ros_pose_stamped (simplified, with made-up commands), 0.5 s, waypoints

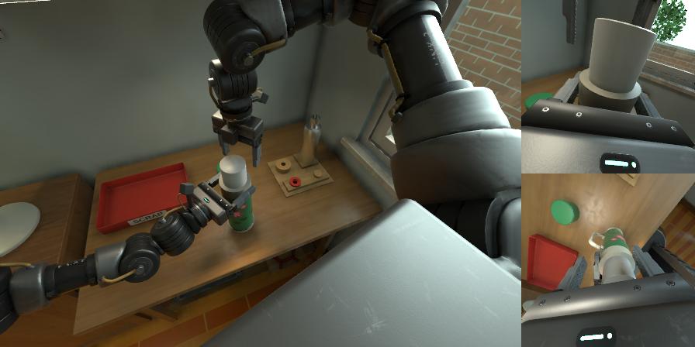R 478 -209 267, 1 0 -100, -86 -50 -1, 82. L 449 -184 208, 26 -97 1, -97 -26 0, 83. Base. Camera 114 -41 659, 55 -35 -76, -54 -84 0
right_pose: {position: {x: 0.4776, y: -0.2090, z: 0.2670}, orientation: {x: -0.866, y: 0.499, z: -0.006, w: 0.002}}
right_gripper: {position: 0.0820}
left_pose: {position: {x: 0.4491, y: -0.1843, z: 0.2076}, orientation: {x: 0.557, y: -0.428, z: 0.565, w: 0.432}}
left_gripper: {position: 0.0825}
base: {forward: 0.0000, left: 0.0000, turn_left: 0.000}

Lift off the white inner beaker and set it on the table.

right_pose: {position: {x: 0.4466, y: -0.1709, z: 0.2970}, orientation: {x: -0.867, y: 0.499, z: 0.000, w: 0.000}}
left_pose: {position: {x: 0.4487, y: -0.1836, z: 0.1984}, orientation: {x: 0.559, y: -0.430, z: 0.563, w: 0.431}}
left_gripper: {position: 0.0726}
base: {forward: 0.0001, left: 0.0000, turn_left: 0.000}
